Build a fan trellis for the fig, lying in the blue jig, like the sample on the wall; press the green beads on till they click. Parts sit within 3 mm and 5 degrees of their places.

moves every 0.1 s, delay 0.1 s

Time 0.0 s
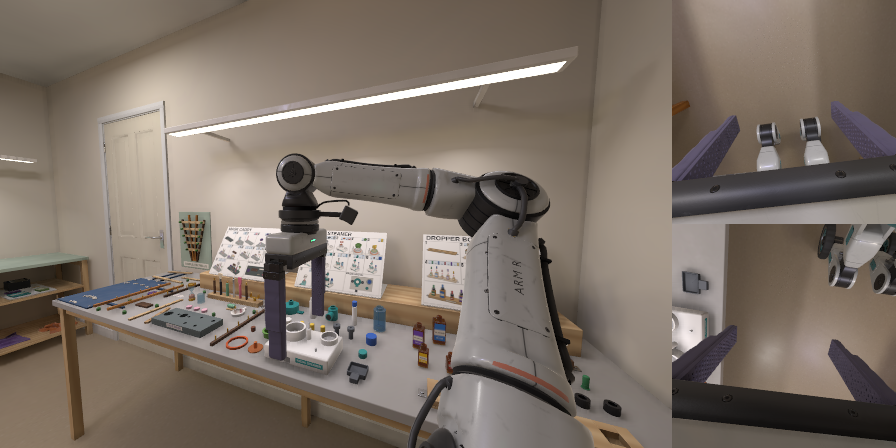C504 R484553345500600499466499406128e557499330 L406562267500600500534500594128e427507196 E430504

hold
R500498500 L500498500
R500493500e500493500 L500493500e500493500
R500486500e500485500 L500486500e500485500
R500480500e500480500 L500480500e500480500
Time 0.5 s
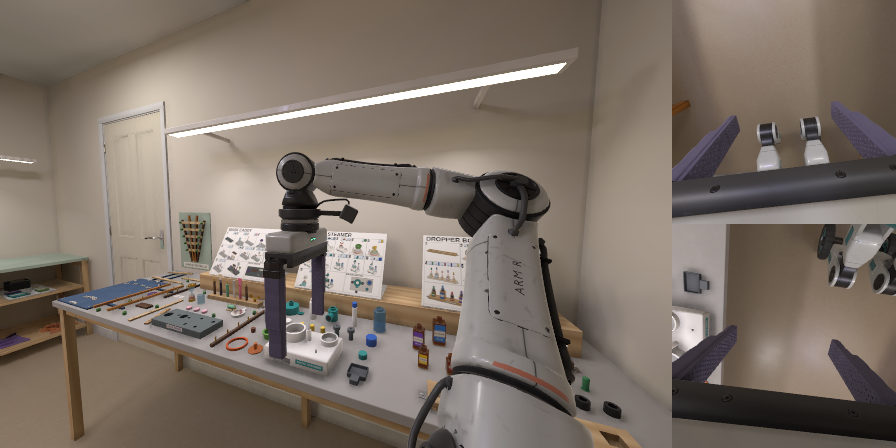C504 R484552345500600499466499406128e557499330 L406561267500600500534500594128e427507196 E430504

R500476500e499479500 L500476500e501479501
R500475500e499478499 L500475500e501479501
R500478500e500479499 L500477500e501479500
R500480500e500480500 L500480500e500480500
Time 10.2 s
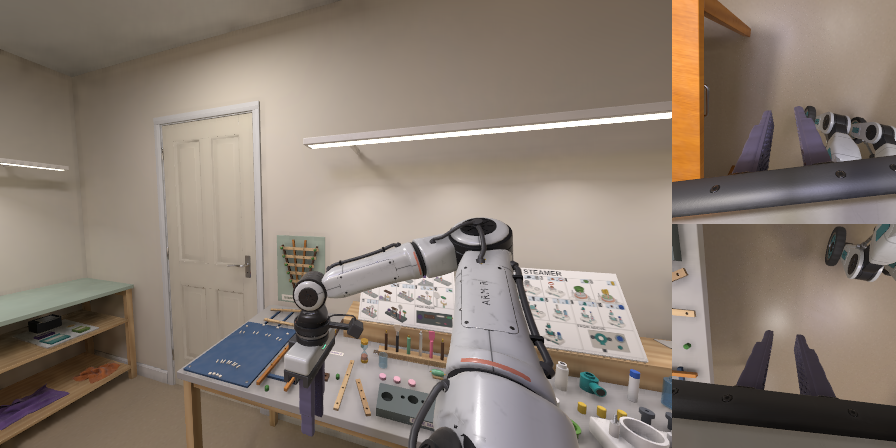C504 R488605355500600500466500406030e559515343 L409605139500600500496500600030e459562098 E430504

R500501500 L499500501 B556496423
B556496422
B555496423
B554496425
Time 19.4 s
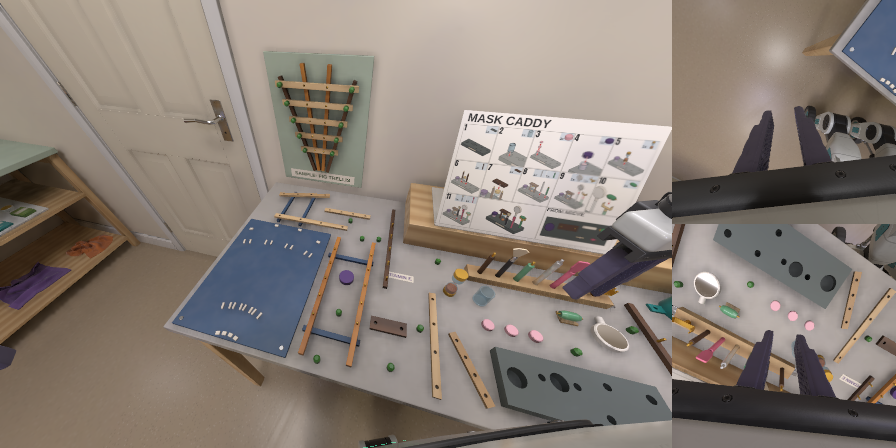C545 R609591300500600500401500488030e629500231 L379590271500600500587500549030e366547201 E493545

R533512486500505500500
R542515482500507500500
R546516479500508500500
R547517479500508499500
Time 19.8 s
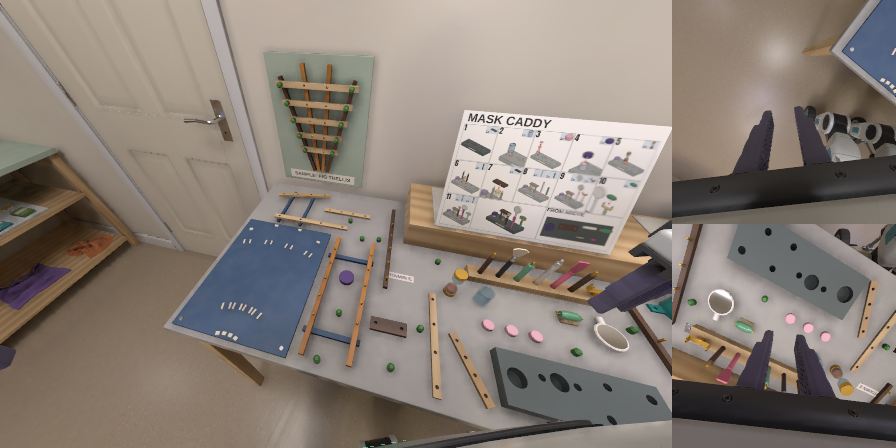C545 R623596293499600500400499496030e628499223 L379590271500600500587500549030e366547201 E493545

R547517479500508499500
R547517480500508499500
R547517480500509499500
R547517479500509499500
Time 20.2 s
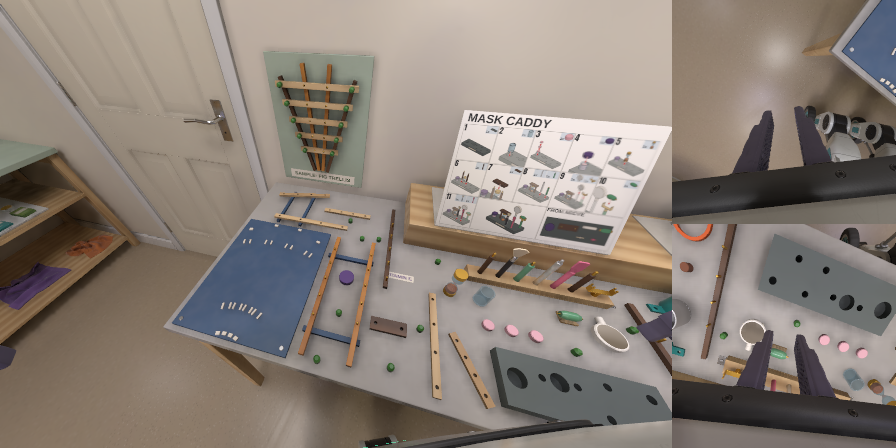C545 R644604284499600500400499508030e628501220 L379590271500600500587500549030e366547201 E493545

R547518479500508499500
R546519480499508499500
R545521481499508499500
R541523482500507499500
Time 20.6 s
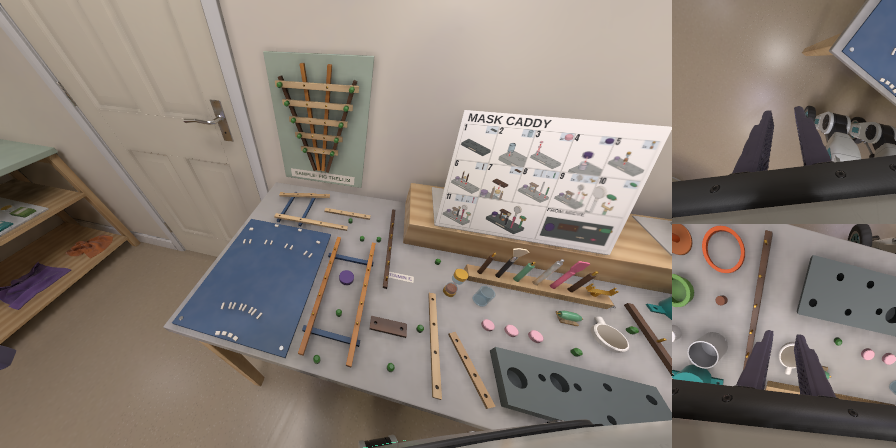C545 R666613274499600500402499522030e631507221 L379590271500600500587500549030e366547201 E493545

R527524488
R512522495
R503514500
hold
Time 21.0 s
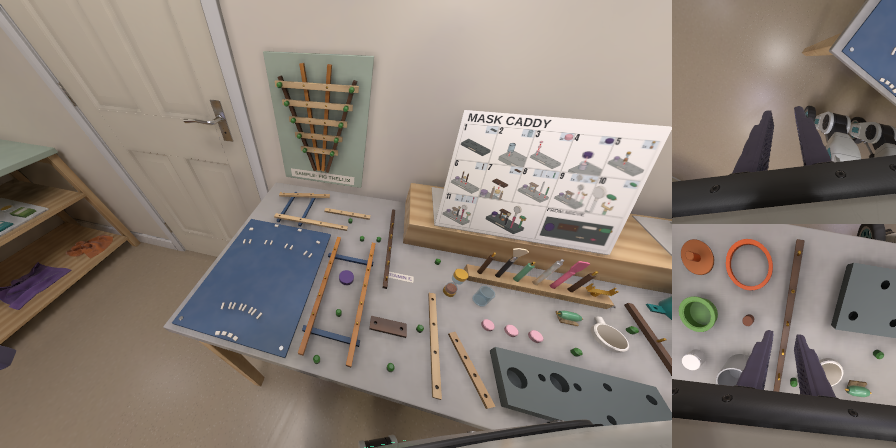C545 R674622271500600500403500525030e634513223 L379590271500600500587500549030e366547201 E493545

hold
hold
R498506502
R496513504
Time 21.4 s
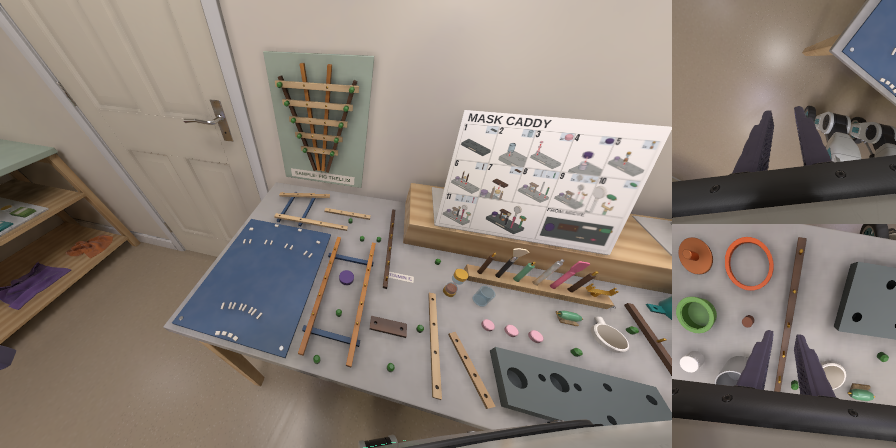C545 R674622271500600500403500525030e634513224 L379590271500600500587500549030e366547201 E493545

R496523504
R499528502
R500525501
R500518500
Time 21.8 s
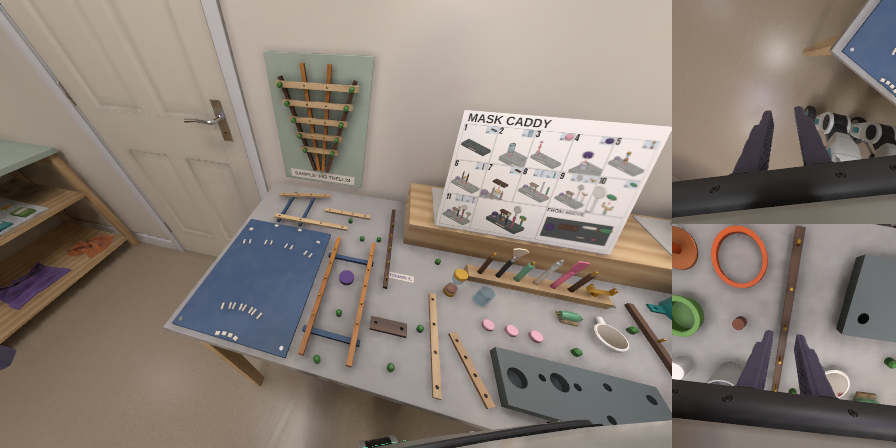C545 R673634273500600500403500525030e636518228 L379590271500600500587500549030e366547201 E493545

R500509500
hold
hold
R500500499500501500470
hold
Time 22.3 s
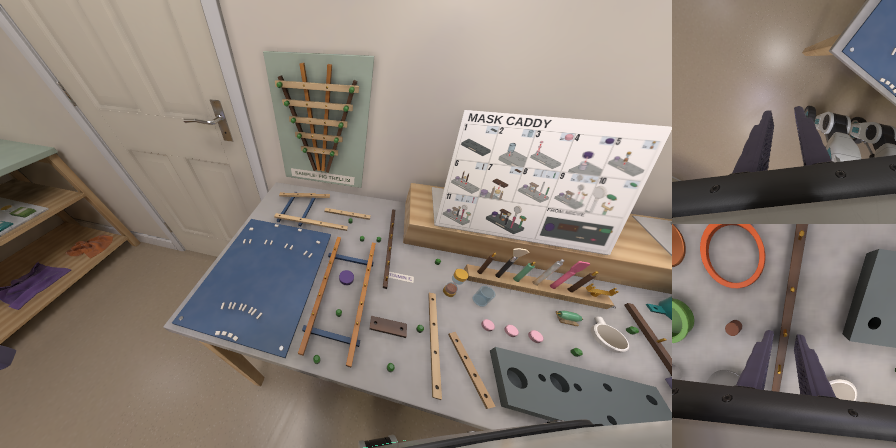C545 R673636273500600500403500525030e636519229 L379590271500600500587500549030e366547201 E493545

hold
hold
hold
hold
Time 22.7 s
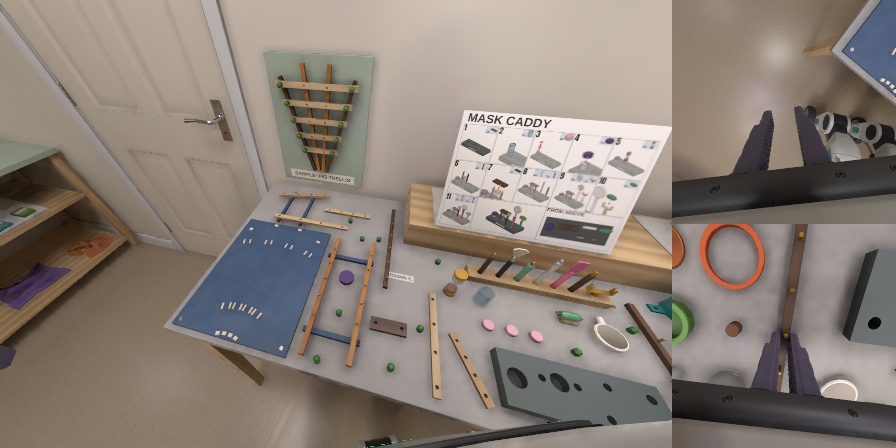C545 R673636272500600500403500526011e636519229 L379590271500600500587500549030e366547201 E493545

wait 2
R500489500
R500475500
R500459500
R500446500e490474485
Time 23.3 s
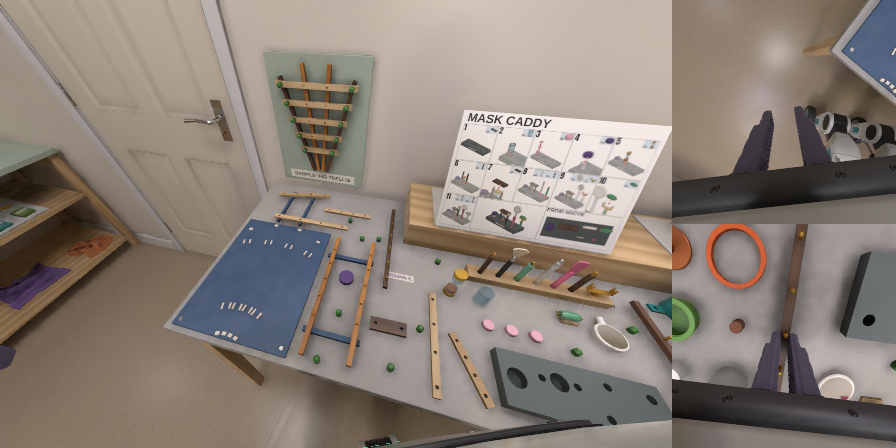C545 R673629272501600500403501526011e634514225 L379590271500600500587500549030e366547201 E493545

R500438500
R496438501500499501500
R480450506500497501500
R462466512500494501500
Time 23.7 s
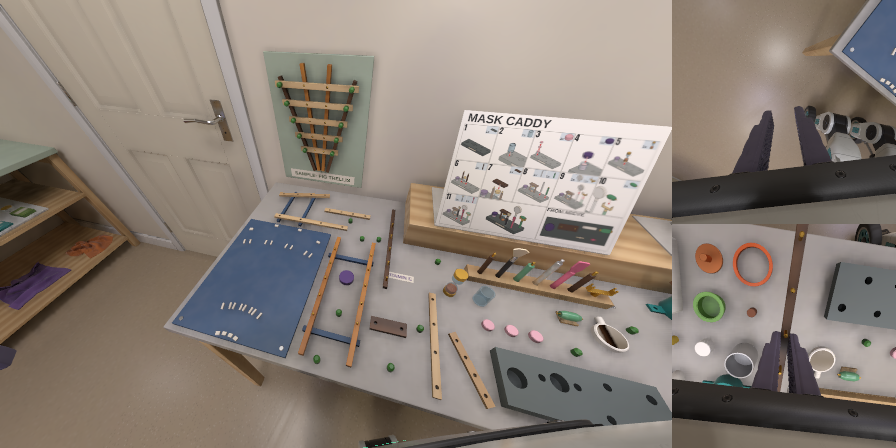C545 R671603273501600500403501525011e628503218 L379590271500600500587500549030e366547201 E493545

R448482516500488501500
R440493518501482502500
R437499520501476502500e495493499
R436501520501472502500
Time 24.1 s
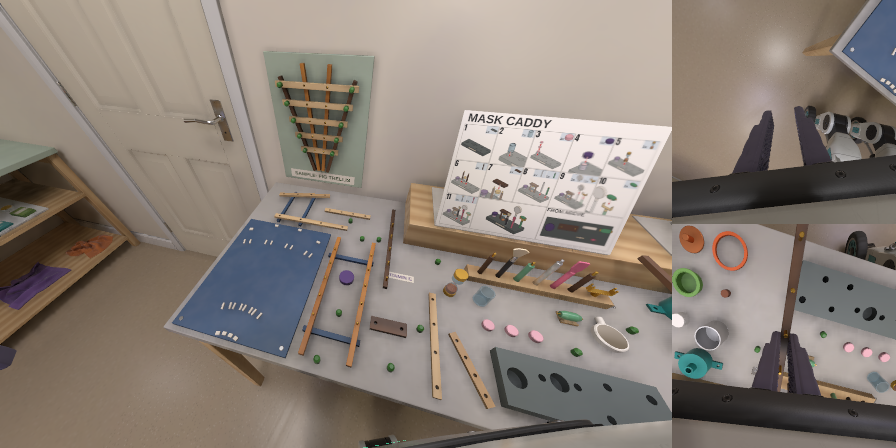C545 R645595281500600501400500498011e624497215 L379590271500600500587500549030e366547201 E493545

R435501520501471502500
R436501521502471502500
R436501520502471502500
R436501520502471502500
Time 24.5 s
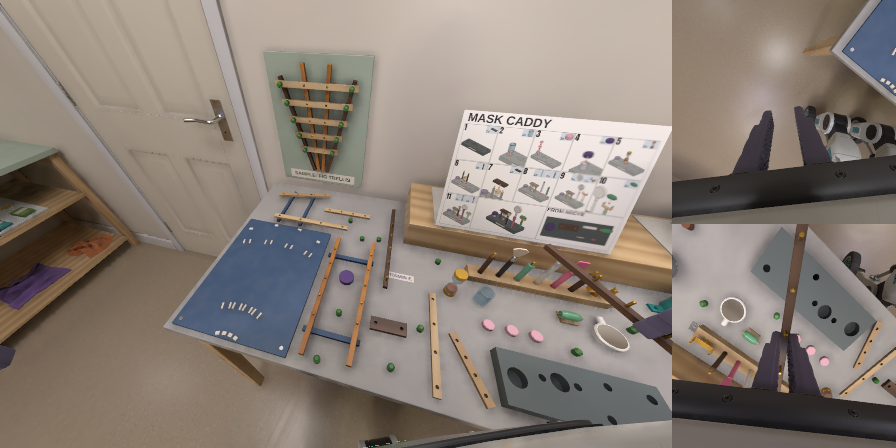C545 R620595289498600502408499461011e627498219 L379590271500600500587500549030e366547201 E493545

R436501520502471501500
R437501519502472501500
R446500517502475501500
R455500514502479502500
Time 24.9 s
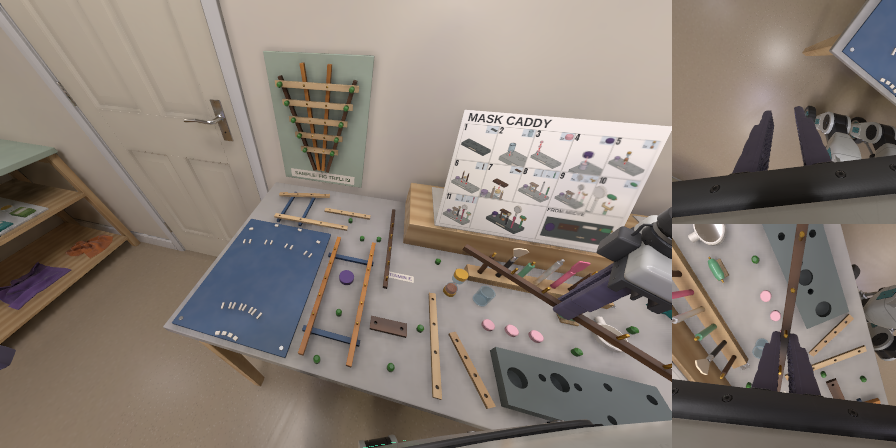C545 R593595297497600503433500426011e634510235 L379590271500600500587500549030e366547201 E493545

R459500513501481501500
R467500510501486501500
R479501508501492501500e498584532
R484500506501493500500e490574529
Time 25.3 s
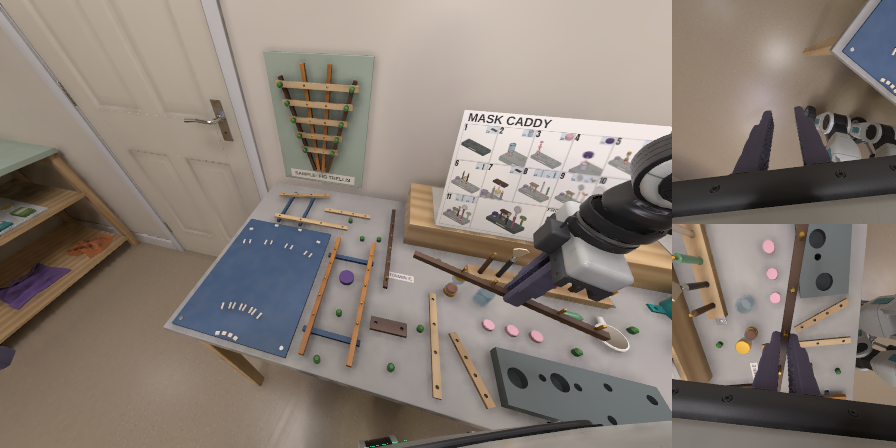C545 R576596302494600504454501411011e636540250 L379590271500600500587500549030e366547201 E493545

R484500506501492500500e485554527
R483500505501492500500e485533524
R482500505501493499500
R482500506501493500500
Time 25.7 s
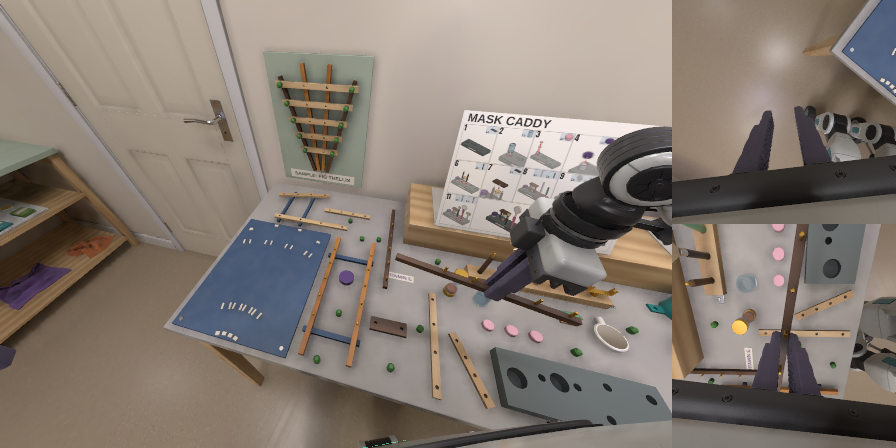C545 R570596304494600505464502407011e630558262 L379590271500600500587500549030e366547201 E493545

R474500508501488500500
R456500513502480500500e470513545
R441500519503474500500e464500554
R436499520503471500500e463488552
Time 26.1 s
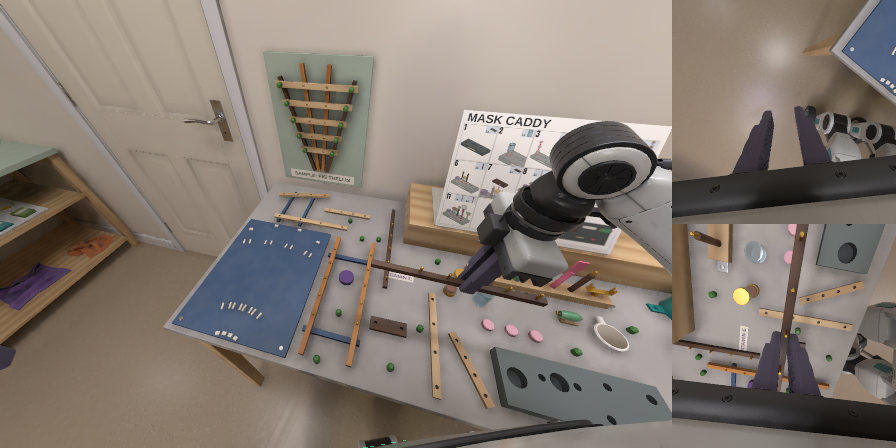C545 R555595308494600505487504401011e617563280 L379590271500600500587500549030e366546201 E493545

R435499519503471501500e462480547
R436500519504471501500e462475541
R436500520504471501500e461470536
R436500520504471501500e454473532
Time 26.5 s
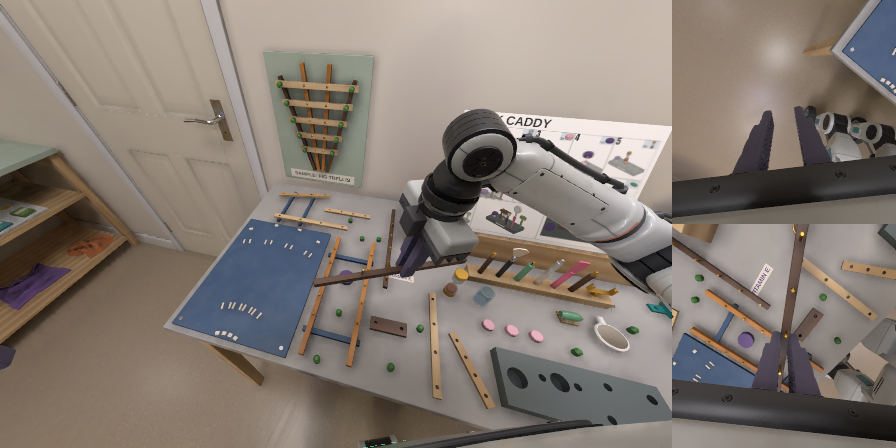C545 R527596317493600506531508405011e599552300 L379590271500600500587500549030e366546201 E493545

R436500520504471501500e449487526
R436500520504471501500e444493521
R435500520504473500500
R435500520504476500500
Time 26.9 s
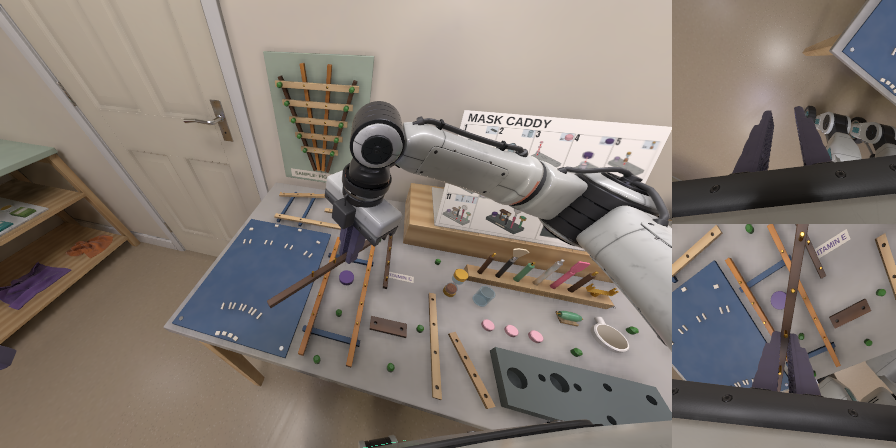C545 R499595325491599507569511428011e574547310 L379590271500600500587500549030e366547201 E493545

R437502519504480501500
R442507518503487502500
R454520515502494502500
R475544509
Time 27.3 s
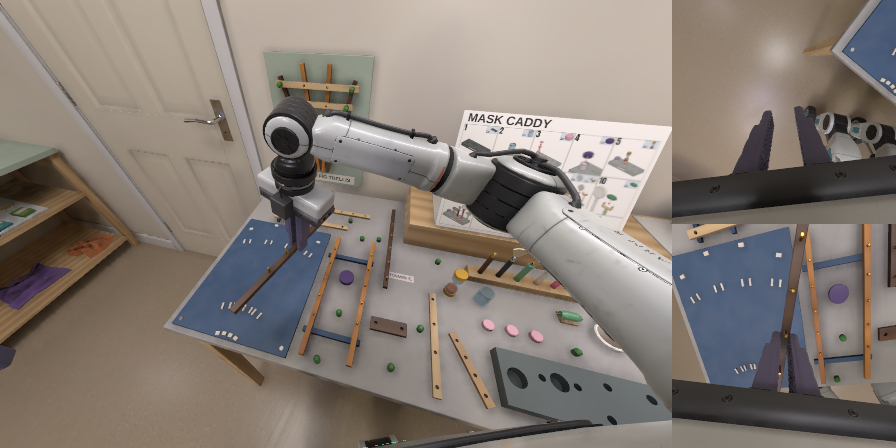C545 R472599334490599509585513449011e551546310 L379590271500600500587500549030e366547201 E493545

R491560505500500502500
R497561503
R498552502
R498537501
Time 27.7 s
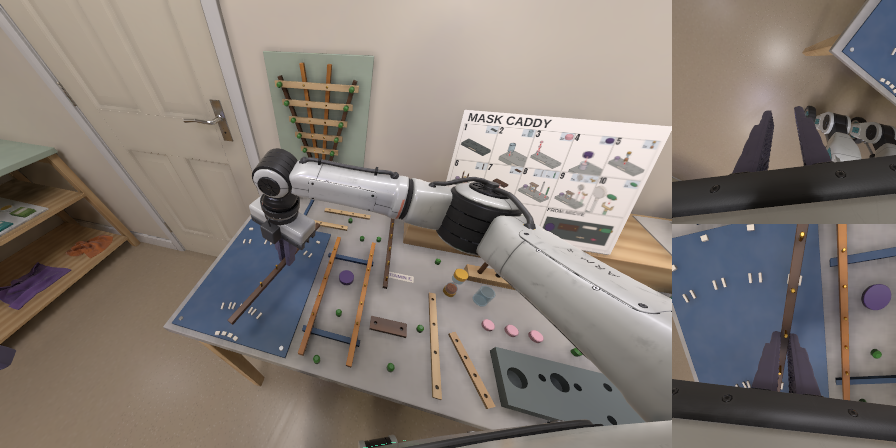C545 R469621335489599509585514449011e548558308 L379590271500600500587500549030e366547201 E493545

R499521500
R500508500
hold
hold
